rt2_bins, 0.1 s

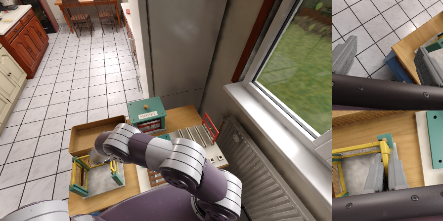R 447 168 1008, 48 1 -88, 1 -100 -1, 10. L 132 439 1121, 47 49 -73, 72 -69 0, 94. Base. Camera 15 -20 1772, 63 -19 -75, -29 -96 0

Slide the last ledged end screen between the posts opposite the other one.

0 128 128 117 128 128 128 254 128 128 128 128 128 128 0 128 128 128
